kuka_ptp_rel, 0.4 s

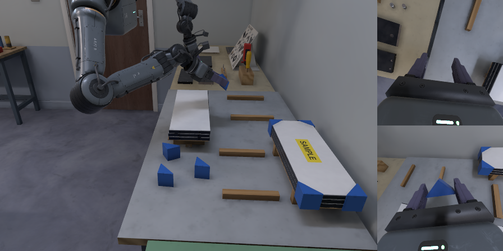R joints 4 45 -46 134 13 -54 -145, 457 -119 207, 81 28 -51, 33 -94 1, 66. L joints 98 64 -123 138 -62 -38 -17, 367 282 157, 38 4 -93, 11 -99 1, 62. Torso joints 462. Base. Camera 389 -1183 554, -5 88 -46, 100 6 0

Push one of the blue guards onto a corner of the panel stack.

R: PTP_REL {A1 7.13, A2 -15.23, A3 1.61, A4 -8.32, A5 -32.29, A6 -8.49, A7 11.63}
R: GRIP(56.0)
L: PTP_REL {A1 -0.07, A2 0.04, A3 -0.05, A4 -0.01, A5 0.08, A6 -0.08, A7 -0.09}
